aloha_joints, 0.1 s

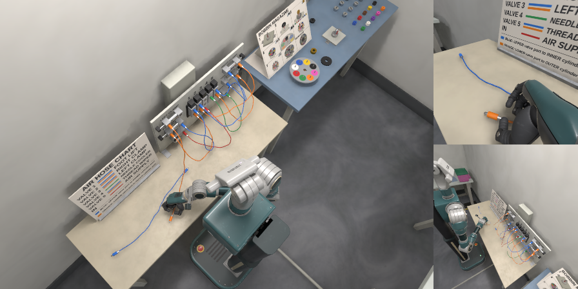R joints -9 15 -40 109 22 -48 23, 306 123 30, -23 48 -85, 91 42 -1, 10, tips 17 29 107, 18 65 108, 6 43 74, -10 40 66, -22 39 60. Torso joints 783. Base. Camera -30 269 1702, 23 -31 -92, -73 -68 4
[-0.158, 0.257, -0.703, 1.907, 0.390, -0.844, 0.393, 0.10, 0.017, 0.029, 0.107, 0.018, 0.065, 0.108, 0.006, 0.043, 0.074, -0.010, 0.040, 0.066, -0.022, 0.039, 0.060, 0.783, 0.000, 0.000, 0.000]

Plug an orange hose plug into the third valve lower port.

[-0.169, 0.221, -0.724, 1.845, 0.357, -0.798, 0.385, 0.11, 0.018, 0.029, 0.107, 0.018, 0.066, 0.108, 0.006, 0.043, 0.073, -0.010, 0.040, 0.066, -0.021, 0.039, 0.060, 0.783, 0.000, 0.000, 0.000]
